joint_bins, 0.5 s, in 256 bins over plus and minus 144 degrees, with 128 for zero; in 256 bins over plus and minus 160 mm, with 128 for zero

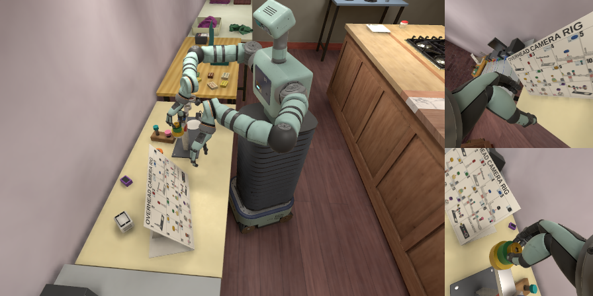R joints 91 35 -75 95 82 -86 94, 533 16 1039, -1 0 -100, 97 25 -1, 21, tips 13 22 104, 18 56 106, 4 57 106. L joints 83 76 -71 120 102 -119 139, 477 299 1069, -6 5 -100, -77 -64 1, 59, tips 13 -3 105, 18 -75 105, 3 -75 106. Torso joints 289. Base. Camera 571 947 1762, -20 -68 -70, -96 29 -1

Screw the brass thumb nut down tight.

132 124 125 125 133 118 148 92 128 119 129 128 136 129 128 133 129 128 128 128 128 128 128 128 188 128 128 128 128 128 128 128 128 128 128 128 128 128
